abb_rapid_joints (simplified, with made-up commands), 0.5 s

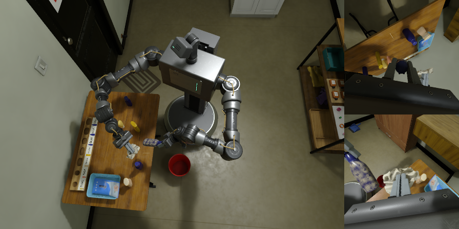R joints 84 35 -68 90 -64 4 -121, 644 -118 1019, 30 64 -70, 95 -18 25, 2. L joints 85 27 -77 120 -66 -23 71, 521 17 981, 39 -55 -73, 85 -9 52, 28. Torso joints 687. Base. Camera 763 299 2344, -31 -21 -93, -45 89 -5
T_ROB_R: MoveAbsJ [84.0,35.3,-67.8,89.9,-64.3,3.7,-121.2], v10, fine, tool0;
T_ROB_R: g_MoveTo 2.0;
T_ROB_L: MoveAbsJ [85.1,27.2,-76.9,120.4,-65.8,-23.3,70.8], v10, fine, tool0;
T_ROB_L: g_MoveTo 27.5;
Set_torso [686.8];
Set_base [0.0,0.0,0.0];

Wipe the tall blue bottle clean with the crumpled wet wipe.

T_ROB_R: g_MoveTo 0.4;
T_ROB_L: g_MoveTo 15.1;
Set_base [0.0,0.0,-3.6];
